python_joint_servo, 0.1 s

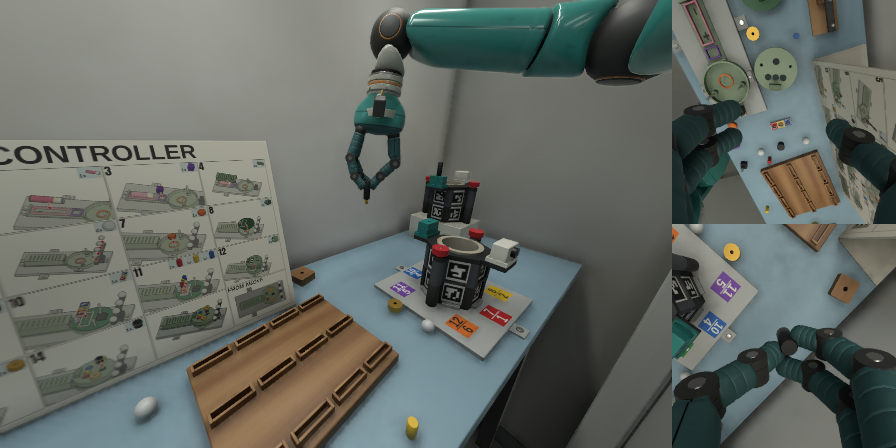R joints 47 87 -26 98 98 -94 -12, 430 -424 219, 4 13 -99, 81 58 11, 0, tips 0 -8 144, 12 13 147, -12 1 143. L joints 101 59 -70 95 -77 97 29, 479 165 288, 0 0 -100, 87 -50 0, 62, tips 0 40 145, 12 -39 146, -12 -39 146. Torso joints 476. Base. Head -46 20. Camera 173 -67 290, 65 -67 -34, -72 -70 0
right.servo_j([0.829, 1.520, -0.457, 1.714, 1.711, -1.634, -0.202])
right.gripper.move(0.000)
right.move_thumb(0.000, -0.008, 0.144)
right.move_index(0.012, 0.013, 0.147)
right.move_middle(-0.012, 0.001, 0.143)
left.servo_j([1.766, 1.031, -1.218, 1.658, -1.349, 1.687, 0.512])
left.gripper.move(0.062)
left.move_thumb(0.000, 0.040, 0.145)
left.move_index(0.012, -0.039, 0.146)
left.move_middle(-0.012, -0.039, 0.146)
torso.move(0.476)
base.move(0.000, 0.000, 0.000)
head.move(-0.800, 0.351)

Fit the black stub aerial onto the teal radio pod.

right.servo_j([0.616, 1.701, -0.373, 1.755, 1.834, -1.509, -0.311])
right.move_thumb(0.000, 0.003, 0.139)
right.move_index(0.012, -0.003, 0.140)
right.move_middle(-0.012, -0.003, 0.141)
left.servo_j([1.770, 1.034, -1.216, 1.662, -1.348, 1.689, 0.515])
left.gripper.move(0.063)
left.move_thumb(0.000, 0.041, 0.146)
left.move_middle(-0.012, -0.040, 0.146)
torso.move(0.475)
